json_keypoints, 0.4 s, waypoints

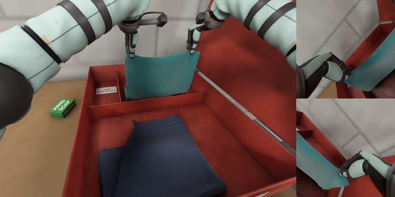R 776 -228 1034, 6 1 -100, 98 18 6, 0, tips 12 33 106, 19 44 106, 4 43 106. L 737 -2 1033, 9 1 -100, -99 -13 -9, 0, tips 12 -31 105, 18 -40 105, 3 -41 107. Base. Head -6 17. Camera 278 -10 1193, 79 -10 -61, -9 -99 3
{"right": {"points": [768.8, -229.3, 1153.7, 766.5, -229.4, 1033.3, 786.1, -225.8, 1034.5], "thumb": [12.4, 32.5, 105.5], "index": [18.6, 43.7, 106.0], "middle": [4.1, 43.1, 106.1]}, "left": {"points": [725.9, -4.2, 1152.3, 727.3, -3.8, 1031.9, 747.0, -1.1, 1033.8], "thumb": [12.3, -30.9, 104.5], "index": [17.9, -40.0, 104.8], "middle": [2.7, -41.3, 106.5]}, "base": [0.0, 0.0, 0.000], "head": [-0.101, 0.299]}

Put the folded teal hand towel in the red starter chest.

{"right": {"points": [764.7, -229.4, 1131.9, 744.2, -232.6, 1013.3, 763.8, -229.0, 1011.5], "thumb": [18.8, 75.4, 78.1], "index": [13.8, 14.4, 87.6], "middle": [4.2, 28.3, 96.7]}, "left": {"points": [721.3, -4.6, 1131.8, 706.2, -7.2, 1012.4, 726.0, -4.6, 1011.5], "thumb": [19.2, -70.6, 79.7], "index": [13.9, -13.8, 87.8], "middle": [5.3, -24.8, 96.2]}}
